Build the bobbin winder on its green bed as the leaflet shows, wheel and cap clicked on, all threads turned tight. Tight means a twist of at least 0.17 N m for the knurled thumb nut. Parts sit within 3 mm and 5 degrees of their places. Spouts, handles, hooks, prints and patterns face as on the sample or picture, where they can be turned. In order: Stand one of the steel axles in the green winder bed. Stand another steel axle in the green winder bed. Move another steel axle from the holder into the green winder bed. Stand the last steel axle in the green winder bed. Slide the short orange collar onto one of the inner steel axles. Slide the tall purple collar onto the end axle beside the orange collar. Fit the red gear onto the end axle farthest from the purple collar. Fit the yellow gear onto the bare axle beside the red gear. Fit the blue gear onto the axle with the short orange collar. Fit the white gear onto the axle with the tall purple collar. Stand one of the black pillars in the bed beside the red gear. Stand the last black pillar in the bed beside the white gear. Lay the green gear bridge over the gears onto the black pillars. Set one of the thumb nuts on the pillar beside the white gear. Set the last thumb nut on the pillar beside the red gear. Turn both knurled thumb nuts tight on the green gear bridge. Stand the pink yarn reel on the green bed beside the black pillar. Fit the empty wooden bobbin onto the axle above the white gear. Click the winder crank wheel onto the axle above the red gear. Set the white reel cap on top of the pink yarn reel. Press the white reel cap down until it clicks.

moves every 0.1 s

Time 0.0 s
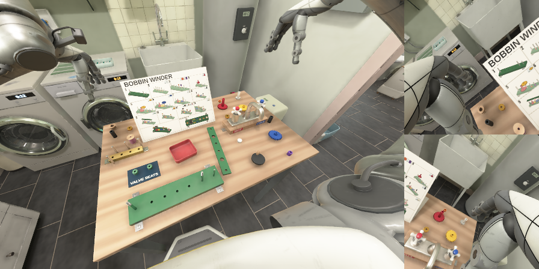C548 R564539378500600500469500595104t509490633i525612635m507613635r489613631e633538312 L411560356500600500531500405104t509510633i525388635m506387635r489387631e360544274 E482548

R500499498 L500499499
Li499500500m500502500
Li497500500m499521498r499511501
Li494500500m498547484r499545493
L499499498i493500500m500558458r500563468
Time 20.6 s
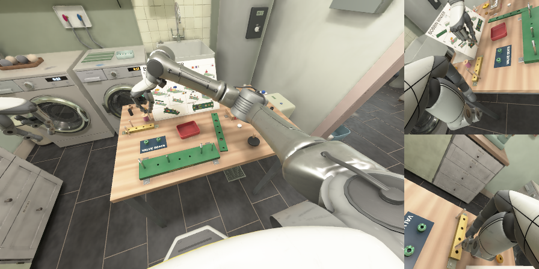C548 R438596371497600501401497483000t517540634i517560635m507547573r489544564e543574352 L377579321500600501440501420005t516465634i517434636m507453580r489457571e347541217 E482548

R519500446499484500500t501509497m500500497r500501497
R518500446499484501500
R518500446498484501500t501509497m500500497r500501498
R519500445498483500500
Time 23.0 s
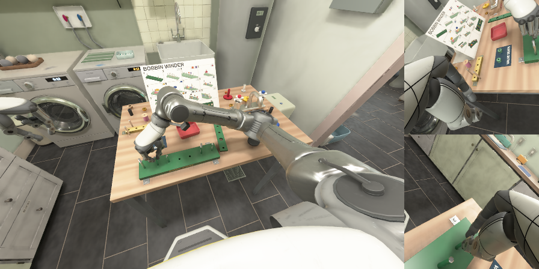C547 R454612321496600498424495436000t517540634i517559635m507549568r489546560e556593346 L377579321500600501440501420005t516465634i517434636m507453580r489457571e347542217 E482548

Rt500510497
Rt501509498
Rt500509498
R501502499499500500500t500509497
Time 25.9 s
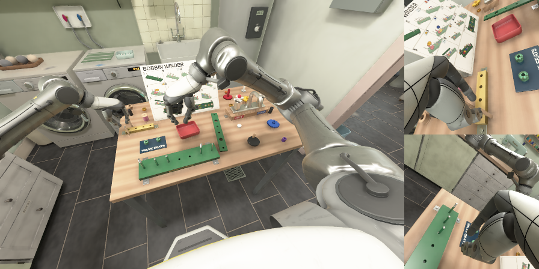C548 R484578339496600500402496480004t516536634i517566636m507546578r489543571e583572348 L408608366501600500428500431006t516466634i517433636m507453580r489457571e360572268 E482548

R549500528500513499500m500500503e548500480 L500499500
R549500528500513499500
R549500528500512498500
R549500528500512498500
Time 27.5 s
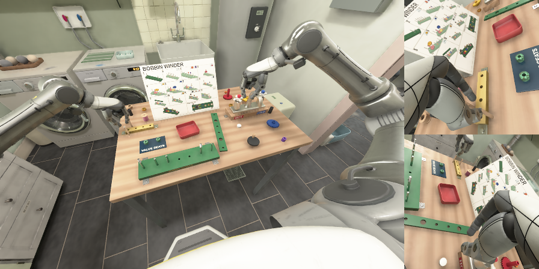C548 R547579377500600500404500529005t516536634i517566636m507547580r489543571e630562316 L407608366501600500428501430006t516466634i517433636m507453580r489457571e359571268 E482548

hold
hold
R499499498
R498499498 L498499498
hold
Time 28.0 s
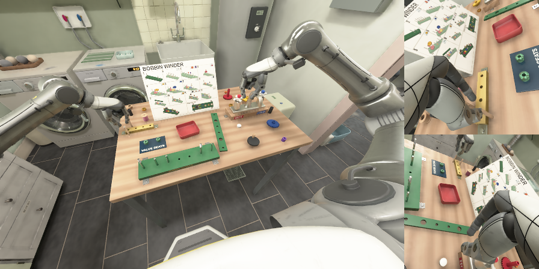C548 R547579377500600500404500529005t516536634i517566636m507547580r489543571e630562317 L407608366501600500428501430006t516466634i517433636m507453580r489457571e359571268 E482548

hold
hold
L500503499
L500507499
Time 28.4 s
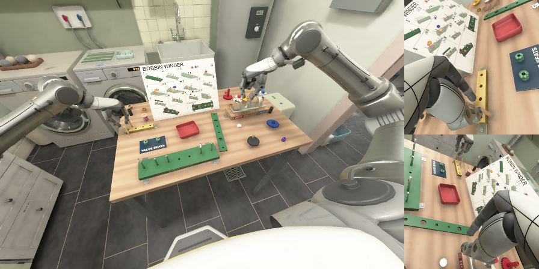C548 R547579377500600500404500529005t516536634i517566636m507547580r489543571e630562317 L407609366501600500428501430006t516466634i517433636m507453580r489457571e359572268 E482548

L500513499
L500517499
L500516498
L499510499
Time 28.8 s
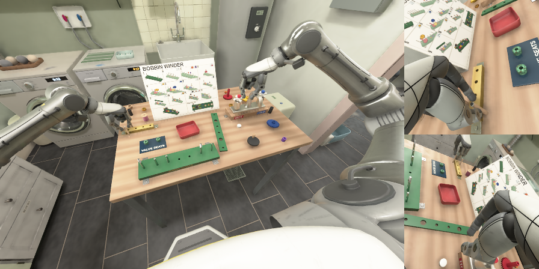C548 R547579377500600500404500529005t516536634i517566636m507547580r489543571e630562317 L407615366501600500428501430006t516466634i517433636m507453580r489457571e360575267 E482548

L499504499
hold
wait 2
Lt500497500i500504500
Lt501496500i501505500
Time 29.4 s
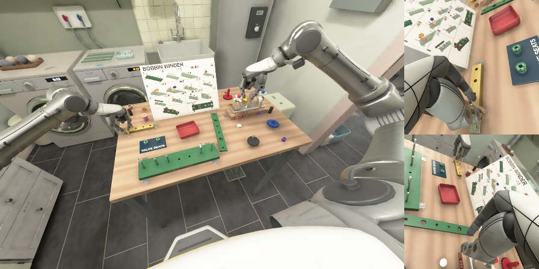C548 R547579377500600500404500529005t516536634i517566636m507547580r489543571e630562317 L407616366501600500428501430006t516465634i517434636m507453580r489457571e360575267 E482548

Li501506500
Lt501496500i501506500
Li500506500
L500498499500501500500t500499500i500504500
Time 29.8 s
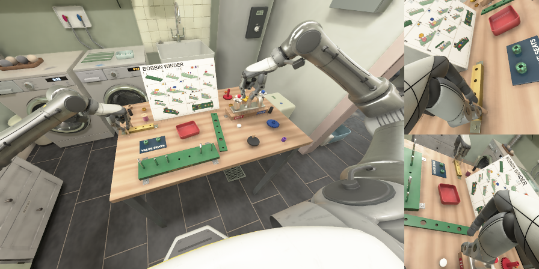C548 R547579377500600500404500529005t516536634i517566636m507547580r489543571e630562317 L407616366501600500428501430000t517461634i517440636m507453580r489457571e360575267 E482548

L501492498500502500500t500497499i501505498
L502483498500503500500t501492497i502508496m500500497r500500497
L507471495501506500500t501489497i502509496
L514462491501509499500t501489497i501510497m500500496r500500497
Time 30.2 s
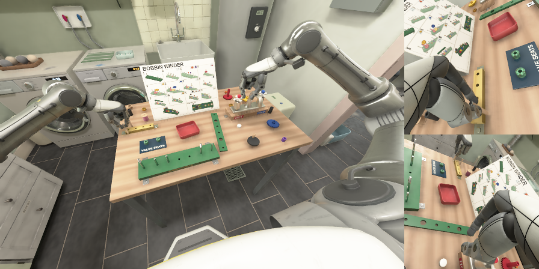C548 R547579377500600500404500529005t516536634i517566636m507547580r489543571e630562317 L408610365500600501425501434000t517461634i518441635m507453578r489457569e360572268 E482548

L524463485501511499500t501490497i501510497m500500497r500500497
L534470480500512499500t501491497m500500497r500500497
L542482475500513499500t501491497i502511496m500500497r500500497
L546490473500513499500t501491497m500500497r500499497
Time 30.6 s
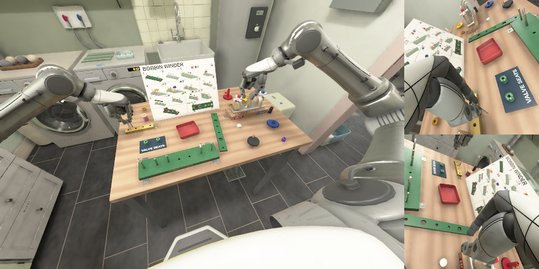C548 R547579377500600500404500529005t516536634i517566636m507547580r489543571e630562317 L421598358501600502415502448000t517461634i518442636m507452574r489457565e360568270 E482548

L548496472500513498500
L548498472500513498500t501490497m500500497r500499497
L548499472500513498500
L548499472500512499500t501490497m500500497r500499498
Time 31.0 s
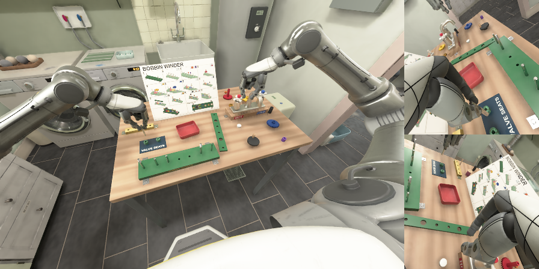C548 R547579377500600500404500529005t516536634i517566636m507547580r489543571e630562317 L441597347503600502407504465000t517461634i518442636m507452571r489455562e363570274 E482548

L548500472500512499500
L548501472500513498500t500492498i501508497m500499498r500498499e515505518
L547504473500513498500t501491497i502509496
L545509474500512498500t501490497
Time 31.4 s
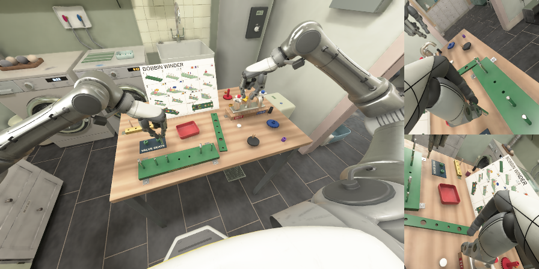C548 R547579377500600500404500529005t516536634i517566636m507547580r489543571e630562317 L462598336505600502402505482000t517461634i518442636m507452568r489453560e368573281 E482548

L538517477500510498500t501490497
L529524482499507499500t501492498i501508498
L517525488499504499500t501491497i501509497
L507519494t500494498i500507498
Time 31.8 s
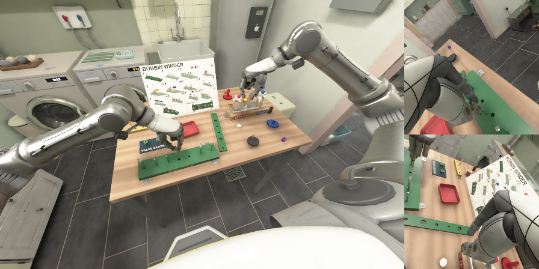C548 R547579377500600500404500529005t516536634i517566636m507547580r489543571e629562317 L474607329506600500400506493000t517460634i518441636m507451568r489453560e374580285 E482548

L501510498t500496499i500506498m500500501r500501501
L500503499i500505498m500501503r500501502
Lr500501503
Lm500501503r500501503
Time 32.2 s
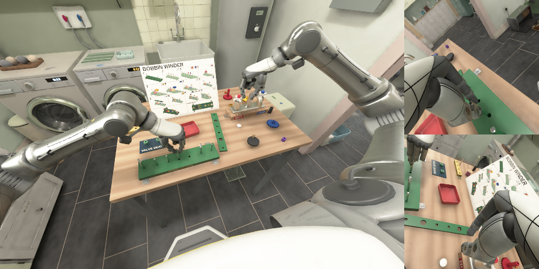C548 R547579377500600500404500529005t516536634i517566636m507547580r489543571e630562317 L475610329506600500400506493000t517461634i518441636m507452570r489454562e375582285 E482548

hold
L500502499501500502500
L501504498500500504500
L501504498500500503500
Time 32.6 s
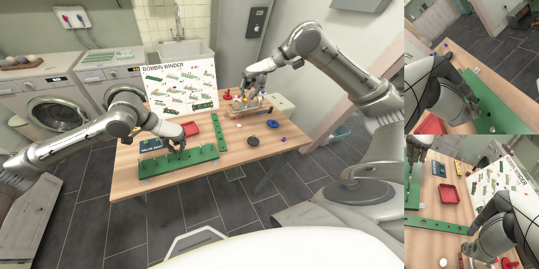C548 R547579377500600500404500529005t516536634i517566636m507547580r489543571e630562317 L475611329504600500400504493000t517461634i518441636m507453572r489455564e376582286 E482548

L500503499
L499504499
L499504499
hold
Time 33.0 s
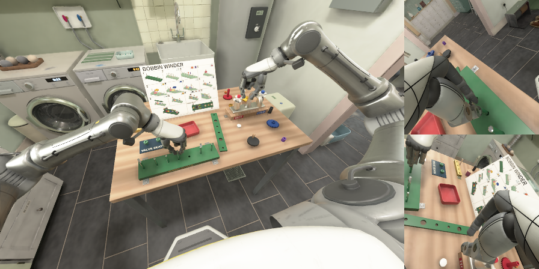C548 R547579377500600500404500529005t516536634i517566636m507547580r489543571e630562317 L475612329503600500400503493000t517461634i518441635m507453572r489455564e376582286 E482548

Lt501494498m500500501
Lt501493498i501506498m499500500
Lt500492498i501507498m500499499r500500499
Lt501491497i502509497m500499497r500499498
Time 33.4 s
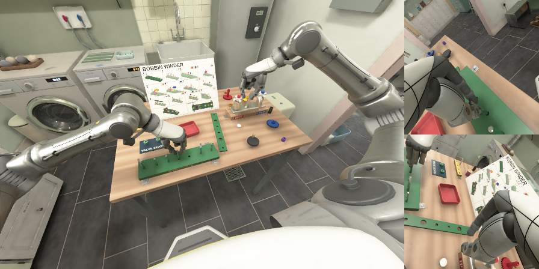C548 R547579377500600500404500529005t516536634i517566636m507547580r489543571e630562317 L475612329503600500400503493000t517460634i518441636m507452572r489455564e376582286 E482548

L500500499t501490497i502510497r500499497
L501499499500500501500t501491497m500500497
L500498499t500491497
L500497499t501492498i501509497r500499499
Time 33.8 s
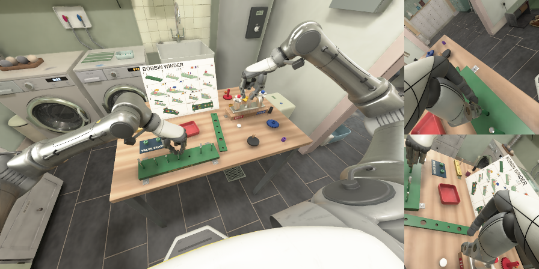C548 R547579377500600500404500529005t516536634i517566636m507547580r489543571e630562317 L476612329502600500400502493000t517460634i518441636m507452569r489454561e376582286 E482548

Lt500495499i500506498
Lt500496499i500505498m500500502r500501502
Lt500496499m500500503
Li501504499m500501504r500502503
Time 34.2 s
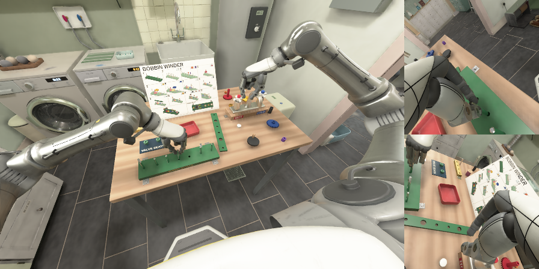C548 R547579377500600500404500529005t516536634i517566636m507547580r489543571e630562317 L476611329502600500400502493000t517461634i517441636m507452570r489454562e376581286 E482548

L499499498
L498499498500500499500
L498499498500500498500
L498500498
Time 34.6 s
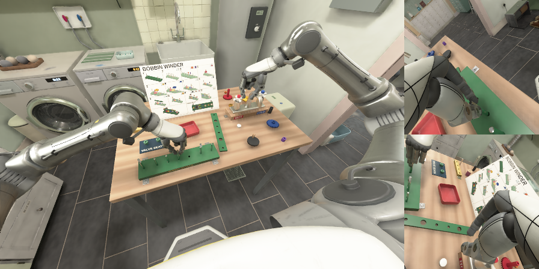C548 R547579377500600500404500529005t516536634i517566636m507547580r489543571e630562317 L475611329503600500400503493000t517461634i518441636m507453573r489455564e376582286 E482548

L499501499
L500502499
L500503499
hold
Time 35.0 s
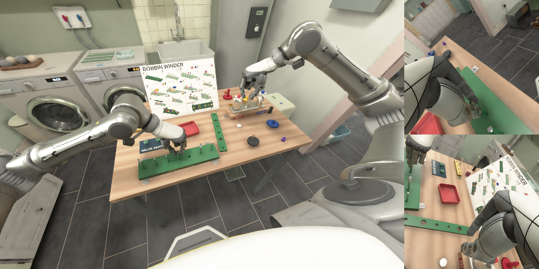C548 R547579377500600500404500529005t516536634i517566636m507547580r489543571e630562317 L475613329504600500400504493000t517461634i518441636m507453573r489455564e376583285 E482548

hold
hold
L499502499501500498500
L499505499501500497500
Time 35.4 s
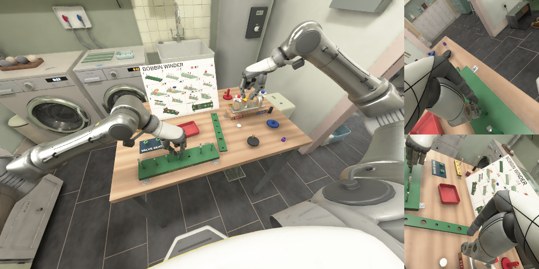C548 R547579377500600500404500529005t516536634i517566636m507547580r489543571e629562317 L475613329505600501400505493000t517461634i518441636m507453573r489455564e375583284 E482548

L499507499
L499506499
hold
hold
